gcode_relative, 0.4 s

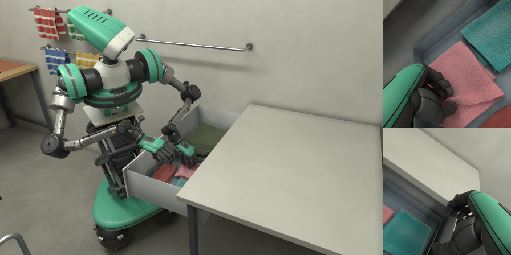R 538 7 237, 15 26 -95, 80 54 27, 60, tips 15 10 125, 21 84 126, 4 84 125, -12 85 121, -28 86 109. L 415 200 34, -1 0 -100, -86 -51 1, 14, tips 15 -32 124, 21 -62 125, 4 -62 125, -12 -62 122, -28 -64 109. Base. Camera 1454 -457 976, -72 48 -50, 57 82 -4

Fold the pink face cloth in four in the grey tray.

T1 G91 G1 X0.0 Y0.0 Z0.0 A0.0 B0.0 C0.0 S60.0
T2 G91 G1 X0.4 Y0.1 Z-2.7 A0.0 B0.0 C0.0 S14.4
